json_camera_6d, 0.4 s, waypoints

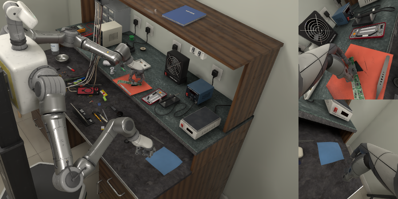R -24 280 1560, -8 77 64, 99 12 -1, 8, tips 17 33 122, 19 68 124, 7 47 80, -11 44 71. L -86 -114 1959, -15 76 63, -99 -8 -13, 8, tips 17 -34 122, 18 -69 126, 7 -47 80, -11 -43 71. Base. Camera 1341, 9 -77 -63
{"right": {"position": [-0.024, 0.280, 1.560], "rotation": [0.087, -0.630, 0.772, 0.993, 0.120, -0.014], "gripper": 0.008, "thumb": [0.017, 0.033, 0.122], "index": [0.019, 0.068, 0.124], "middle": [0.007, 0.047, 0.080], "ring": [-0.011, 0.044, 0.071]}, "left": {"position": [-0.086, -0.114, 1.959], "rotation": [0.052, 0.640, -0.767, -0.987, -0.082, -0.135], "gripper": 0.008, "thumb": [0.017, -0.034, 0.122], "index": [0.018, -0.069, 0.126], "middle": [0.007, -0.047, 0.080], "ring": [-0.011, -0.043, 0.071]}, "base": [0.000, 0.000, 0.000]}

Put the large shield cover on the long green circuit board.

{"right": {"position": [-0.024, 0.280, 1.560], "rotation": [0.087, -0.630, 0.772, 0.993, 0.121, -0.013], "gripper": 0.008, "thumb": [0.017, 0.033, 0.122], "index": [0.019, 0.068, 0.124], "middle": [0.007, 0.047, 0.080], "ring": [-0.011, 0.044, 0.072]}, "left": {"position": [-0.101, -0.131, 1.911], "rotation": [-0.201, 0.672, -0.713, -0.967, -0.251, 0.037], "gripper": 0.011, "thumb": [0.017, -0.032, 0.122], "index": [0.018, -0.071, 0.125], "middle": [0.006, -0.047, 0.080], "ring": [-0.011, -0.043, 0.071]}, "base": [0.000, 0.000, 0.000]}
